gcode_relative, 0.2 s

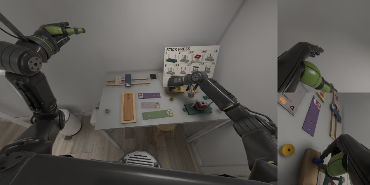R 597 -189 53, 40 -6 -91, 16 99 0, 3, tips 15 32 125, 16 56 126, 7 45 63, -10 42 56, -22 41 51. L 492 300 457, 85 -53 -5, -53 -85 4, 96, tips 15 12 123, 21 -106 124, 4 -106 125, -13 -107 122, -28 -104 102. Base. Camera 100 8 577, 63 6 -78, 10 -100 0

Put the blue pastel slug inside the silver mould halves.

T1 G91 G1 X-0.9 Y-1.1 Z15.0 A0.0 B0.0 C0.0 S0.3
